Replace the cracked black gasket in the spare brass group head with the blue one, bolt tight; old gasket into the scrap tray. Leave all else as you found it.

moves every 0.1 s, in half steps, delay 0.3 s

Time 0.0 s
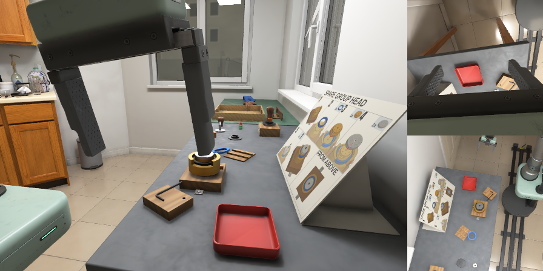C515 R492515302515599508405512529110e401433325

hold
B500505500
B500518500
B500531500
B500536500
B500530500
B500515500
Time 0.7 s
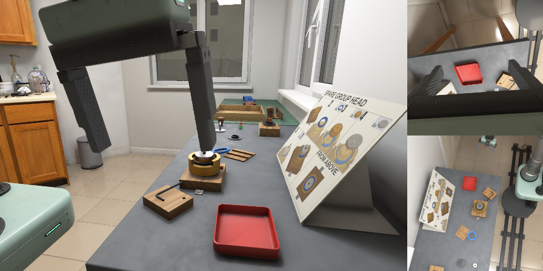C515 R493515306515598508405512529110e401433328

hold
hold
hold
hold
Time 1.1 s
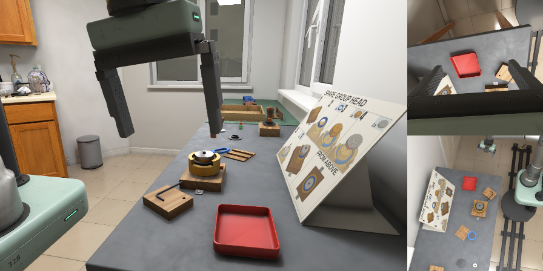C515 R495515318515599508405512529110e404433340

hold
hold
R503506526500500500460
R506512554500500502460
R509516578498500504460
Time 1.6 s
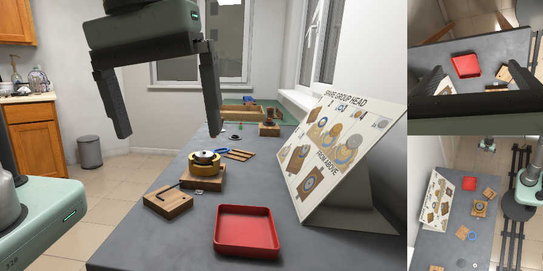C515 R495515316515599508405512529110e404433339

R512520595498500504473
R513524605498500504500
R513524607498500504500
R513524611498502506500
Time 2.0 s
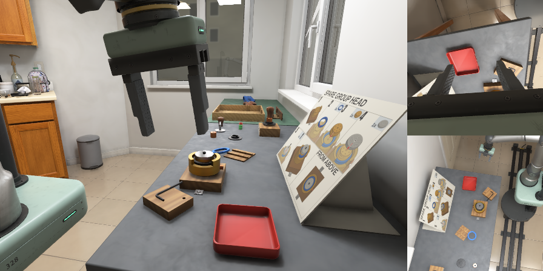C515 R496518327514599508405511529070e404433341

R513524611498502506500
R513524609498500506500
R513524609498500506500
R513526611496500506500
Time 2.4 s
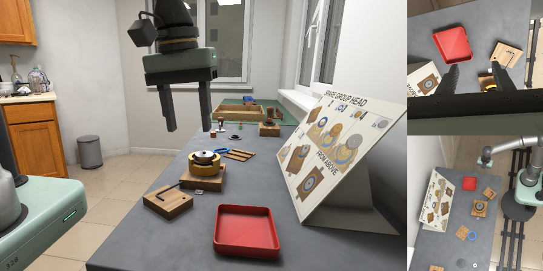C515 R500523351510599505405508530050e409434342

R513524609496500504500
R513524611498500504500
R513526609500500504500
R512534601498500504500
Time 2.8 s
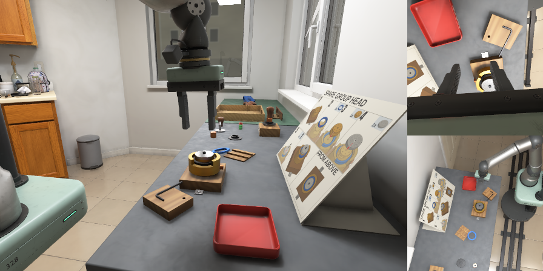C515 R503528375505600502405504530050e421437345

R508544586498500504500
R508550556
R505548526
R500530508500500500500
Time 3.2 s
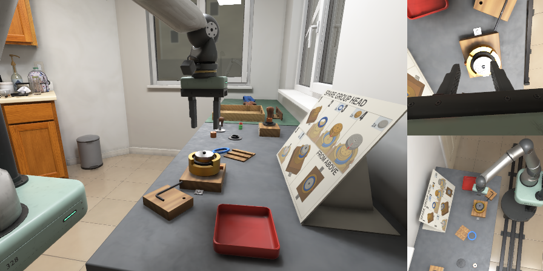C515 R506535399502600500405501530050e436442352

hold
R500500500
hold
R500504500500500500468
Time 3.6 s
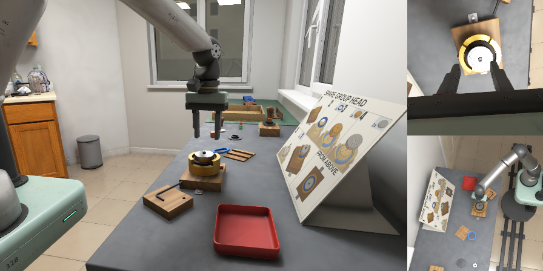C515 R508544407500600500405500530050e443447357

R494522506
R489542512500498500500
R491546512500496500500e520512503
R496536506e518512501
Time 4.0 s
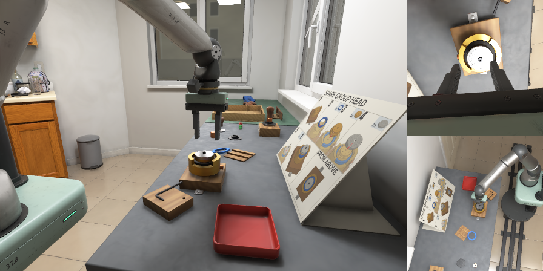C515 R508544407500600500405500530038e443447357

R498528502
R500520502
R500512500
hold
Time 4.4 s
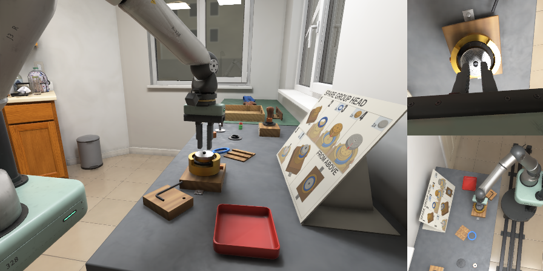C515 R506553409500600500404500528018e446449358

hold
hold
R500500500500500500482
hold
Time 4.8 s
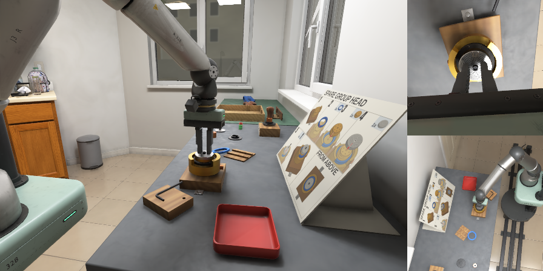C515 R506556409500600500404500528018e448450359

hold
hold
R500500500500474500500
R500500500500430500500
R500500500500402500500
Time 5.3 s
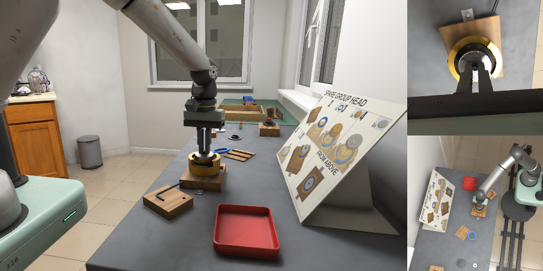C515 R506556410500600500404500528009e447450359

R500500500500394502500
R500500500500392502500e523510469
R500500500502390500500
R500500500502392500500
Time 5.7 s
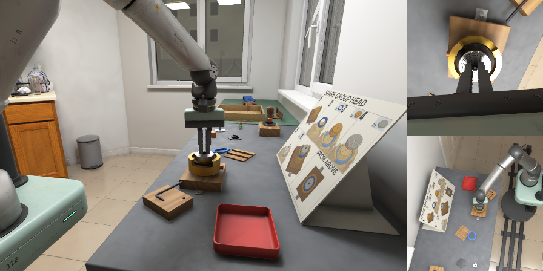C515 R506556410500600500401500483009e449451356

R500500500500392500500
R500500500500392500500
R500500500500392500500e525520469
R500500500500392500500
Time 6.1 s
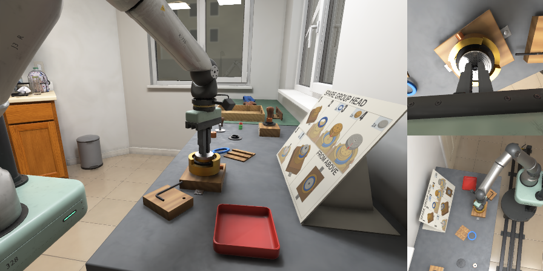C515 R506556410500600500447500415009e454453350

R500500500500392500500
R500500500500392500500e527524471
R500500500500392500500
R500500500500392500500
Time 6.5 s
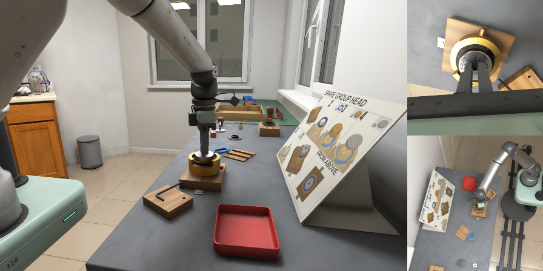C515 R506556410500600500527500404009e458457344

R500500500500392500500e529530471
R500500500500392502500
R500500500500392502500
R500500500500392500500e525536473
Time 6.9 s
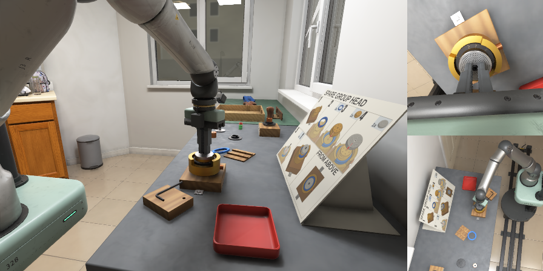C515 R506556409500600500590500455009e464462338

R500500500502392500500
R500500500502392500500
R500500500500392500500e523536479
R500500500500392500500
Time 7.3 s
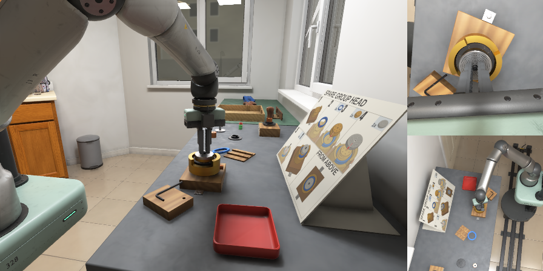C515 R506556409500600500593500537009e470469332

R500500500500392500500
R500500500502390500500e521540483
R500500500502392500500
R500500500500392500500e519538489
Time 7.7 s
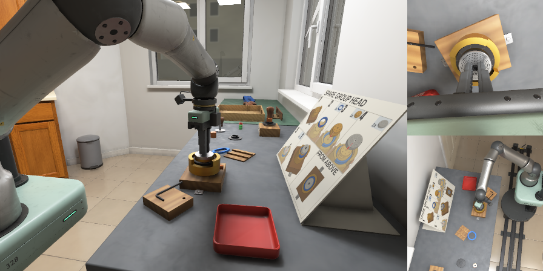C515 R506556409500600500536500593009e475477327

R500500500500392500500
R500500500500416502500
R500500500500460500500
hold
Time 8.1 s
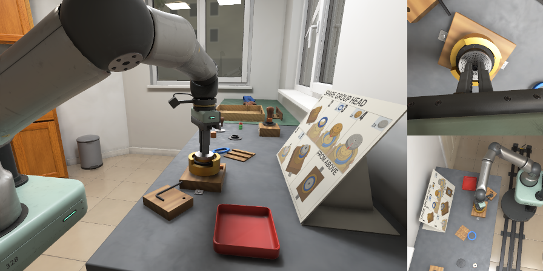C515 R506556410500600500464500593009e479486324

hold
R500500500500502500510
hold
R500500500500508500500
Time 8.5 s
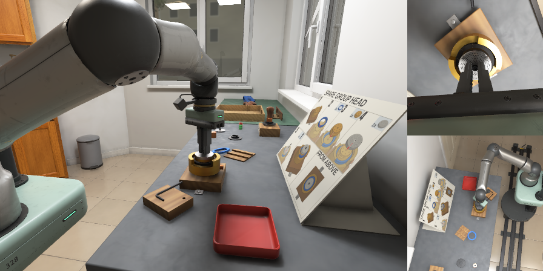C515 R506556410500600500424500565009e480489323

R500500500500546500500e496492500
R500500500500586500500
R500500500500604500500
R500500500500608500500e484466509
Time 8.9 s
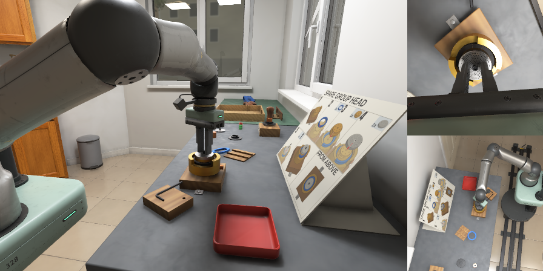C515 R506556409500600500426500567019e480488323

R500500500500608500500
R500500500500610500500
R498498500500608500500e479466515
R500498500500608500500
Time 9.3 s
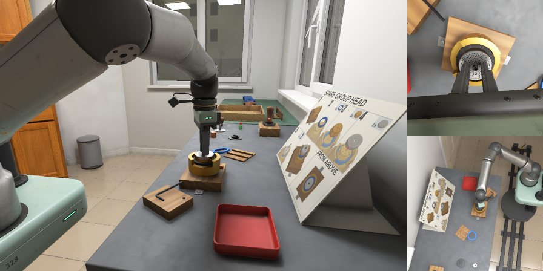C515 R506556409500600500491500600019e477482325

R500500500500608500500
R500500500500608500500e479466519
R500500500500608500500
R500500500500608500500
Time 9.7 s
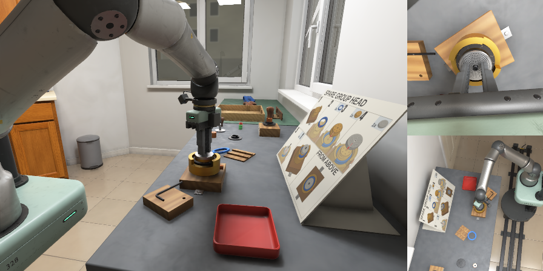C515 R506556409500600500568500573019e472474329

R500498500500608500500e475470525
R500498500500608500500
R500500500500608500500
R500500500500608500500e477476527
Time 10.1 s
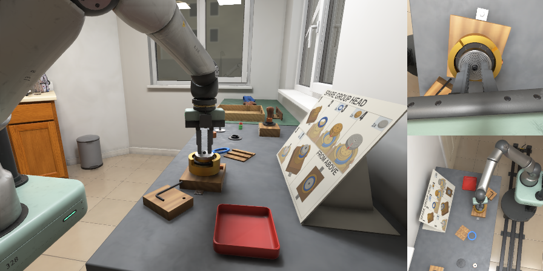C515 R506556409500600500600500499019e467466334

R500500500500608502500
R500500500500608502500
R500498500500608500500e477480529
R500500500498608500500
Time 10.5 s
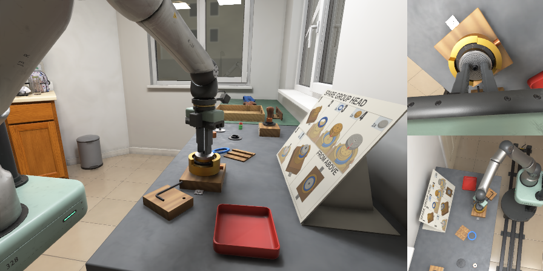C515 R506556409500600500566500425019e461459340

R500500500498608500500
R500498500500608500500e479486525
R500500498500608498500
R500500500500608500500
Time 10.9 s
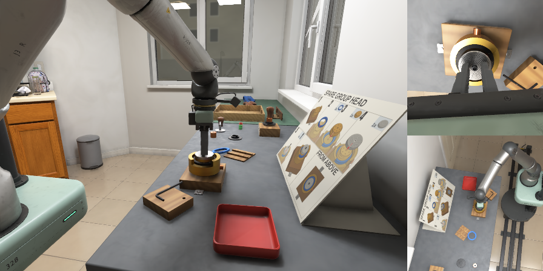C515 R506556409499600500488500401019e456455347

R500500502500608500500e483490523
R502500500500608500500
R500500500500608500500
R500500500500600500500
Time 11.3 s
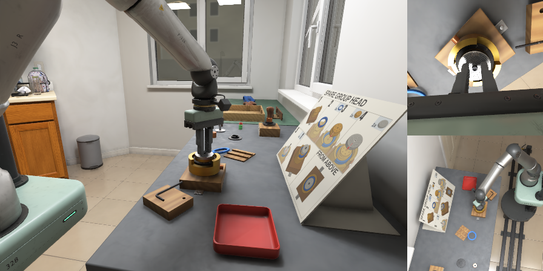C515 R506556409500600500419500442019e451452353

R500500500500562500500
hold
R500500500498502500500
hold
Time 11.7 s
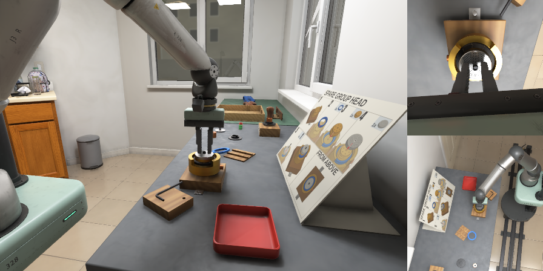C515 R506556409500600500402500519019e448450358

hold
R500500500500500500481
hold
hold
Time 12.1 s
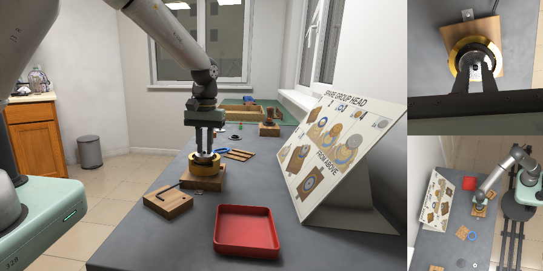C515 R506556410500600500404500528019e447450359

hold
R500500500500492498500
R500500500500454500500e509502482
R500500500500412500500
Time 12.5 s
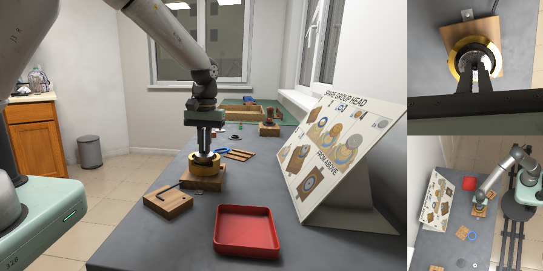C515 R506556410499600500404500528009e447450359

R500500500502394500500
R500500500502392500500
R500500500500392500500
R500500500500392500500e523514471
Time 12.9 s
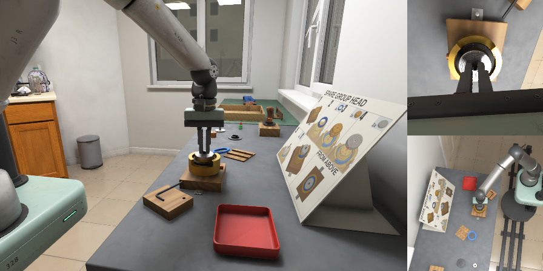C515 R506556410500600500400500493009e449451357

R500500500500392502500
R500500500500392502500
R500500500500392500500e523516471
R500500500500392500500
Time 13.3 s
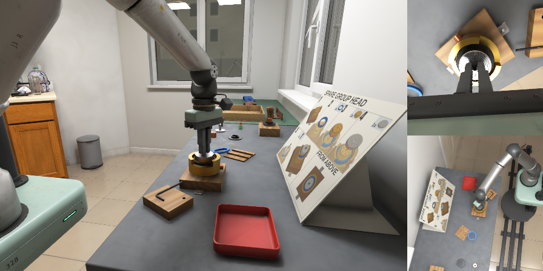C515 R506556410500600500438500421009e453453351

R500500500500392500500
R500500500502392500500e525522467
R500500500502392500500
R500500500500392500500
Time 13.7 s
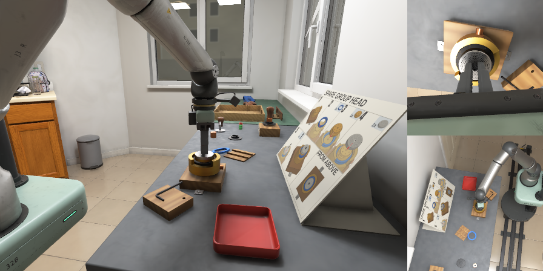C515 R506556410500600500517500401009e458456345

R500500500500392500500e527530471
R500500500500392500500
R500500500500392500500
R500500500500392500500e527536473
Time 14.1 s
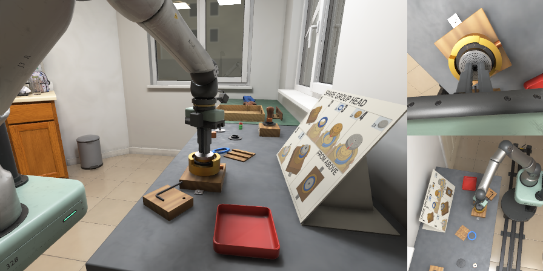C515 R506556409500600500585500447009e463461338

R500500500500394502500
R500500500500394502500
R500500500502392500500e525536477
R500500500502392500500
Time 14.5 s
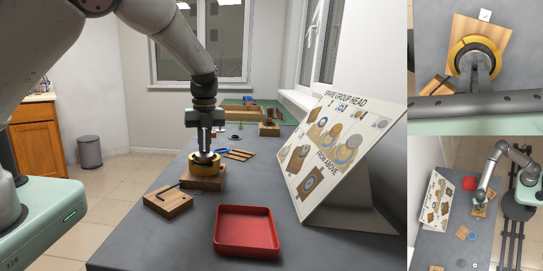C515 R506556409500600500596500527009e469469332

R500500500500392500500e521538479
R500500500500390500500
R500500500502390500500
R500500500502392500500e519538487
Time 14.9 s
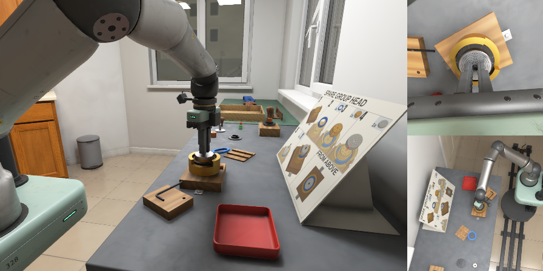C515 R506556409500600500545500589009e474476327

R500500500500392500500
R500500500500400500500e516536491
R500502500500438500500
hold
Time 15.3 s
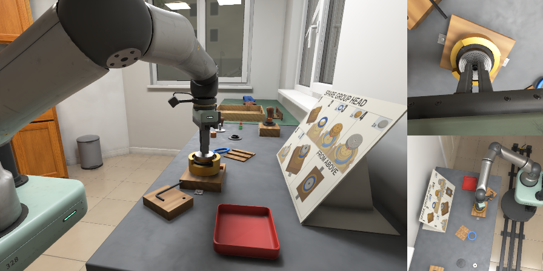C515 R506556410500600500463500593009e478485324

hold
R500502500500500502500
hold
R500502500500500500500
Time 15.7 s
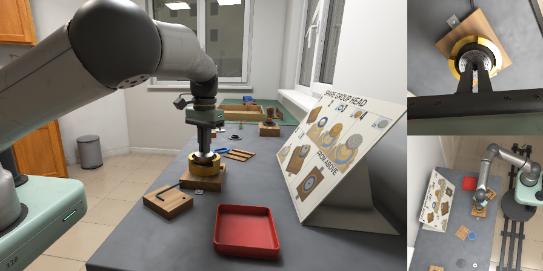C515 R506555410500600500425500566008e481489323

R500502500500500500510
hold
hold
hold
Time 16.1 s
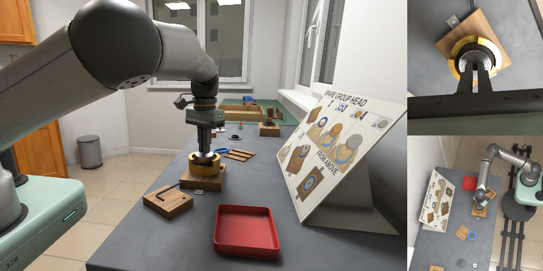C515 R506555410500600500424500565008e481490323

R500500500500508500500
R500500500500546500500
R500498500500588500500e486470505
R500498500500606498500
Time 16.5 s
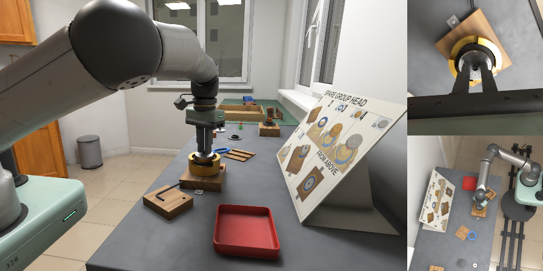C515 R506556409500600500424500565018e481490323

R500500498500608500500e484466509
R498500500500608500500
R500500500500608500500e481464515
R500498500498608500500
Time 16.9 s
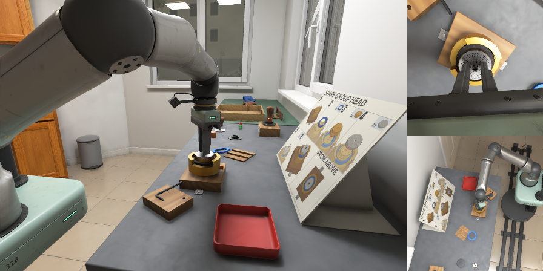C515 R506556409500600500471500596018e478484324

R500500500500608500500e479466517
R500500500500608500500
R500500498500610500500
R500498500500608500500e477466523
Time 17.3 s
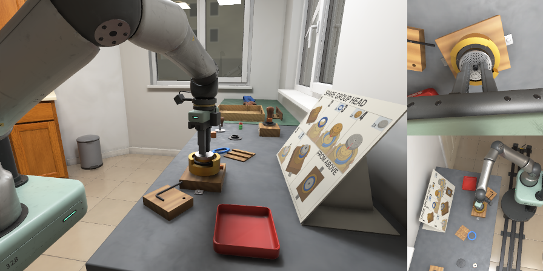C515 R506556409500600500551500586018e474476328

R500498500500608500500
R502500500500608500500
R498500502500608500500e477472527
R500500500500608500500
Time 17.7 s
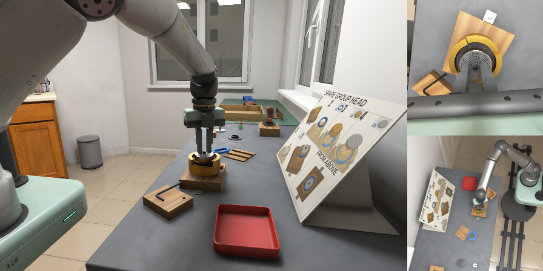C515 R505556409500600500598500519018e468468332

R500500498500608502500
R500498500500608502500e477478527
R502500500498608500500
R500500500500608500500
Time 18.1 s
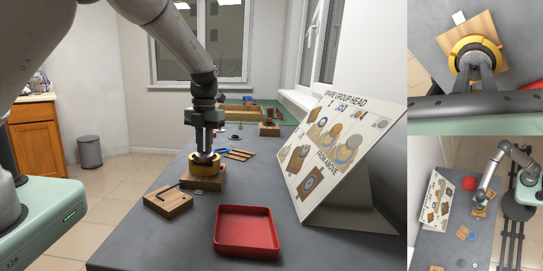C515 R506556409500600500580500440018e463461338

R498498502500608500500e477482525
R500500500500608500500
R500500500500608500500
R500500500500608500500
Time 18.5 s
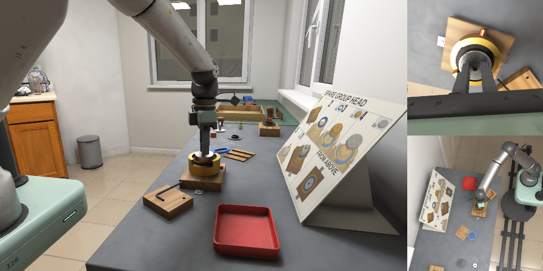C515 R506556409500600500510500400018e457456345

R500500500498608500500e483488525
R500500500498608500500
R500500500500608500500
R500500500500608500500
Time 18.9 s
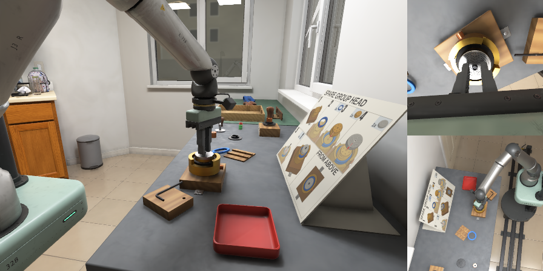C515 R506556409500600500432500426018e452453351

R500500500500600500500
R500498500500560498500
R500500500500520500500
hold
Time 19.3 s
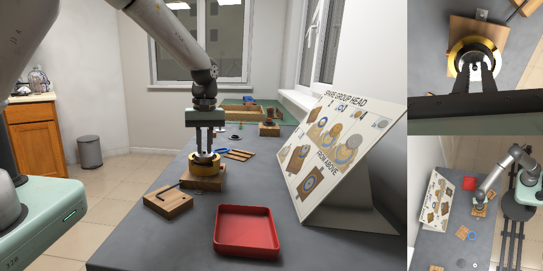C515 R506556409499600500400499501018e449451357

hold
R500500500500500498482
Re502502494
hold
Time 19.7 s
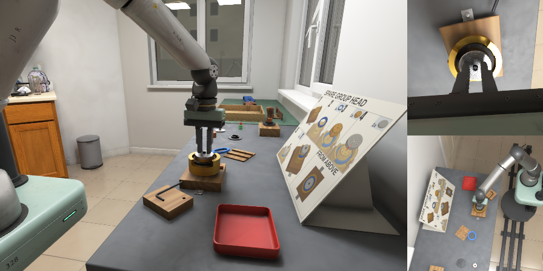C515 R506556409499600500404499528018e447450359

hold
R500500500500492500500
R500500500500452500500
R500500500500412500500
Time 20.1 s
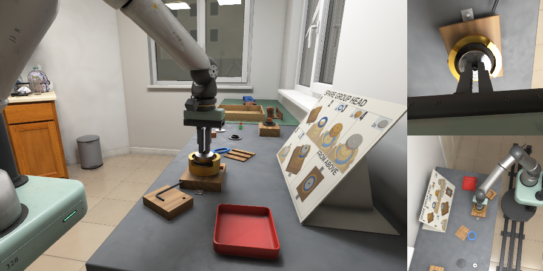C515 R506556409500600500404500528009e447450358

R500500500500396500500
R500500500500392500500e521510473
R500500500500392500500
R500500500500392500500
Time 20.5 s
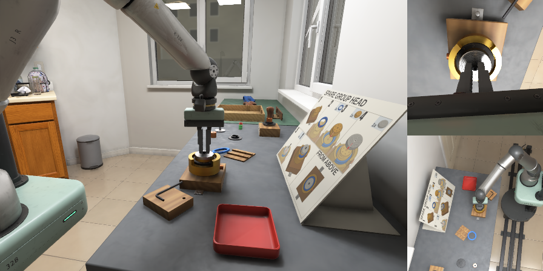C515 R506556409500600500400500493009e449451356

R500500500500392500500
R500500500500392502500e525516469
R500500500500392502500
R500500500500392500500
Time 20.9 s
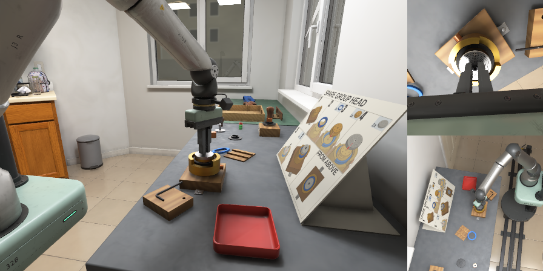C515 R506556409500600500438500421009e453453351

R500500500500392500500e523520469
R500500500500392500500
R500500500502392500500
R500500500502392500500e527528467
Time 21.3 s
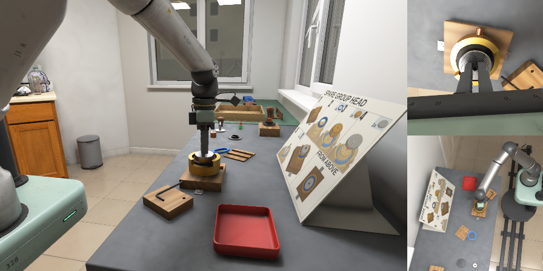C515 R506556410500600500507500400009e458456345

R500500498500392500500
R500500498500392500500
R500500498500392500500e529534473
R500500498500392500500
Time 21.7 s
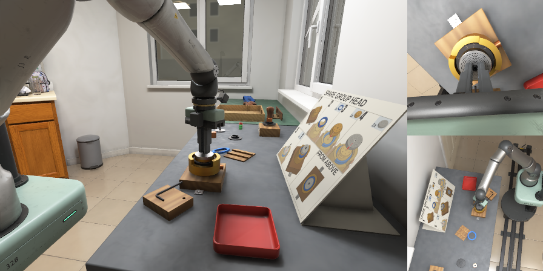C515 R506556410500600500585500447009e463462338

R500500498500392500500
R500500500500392500500e525538479
R500500500500392500500
R500500498500392500500
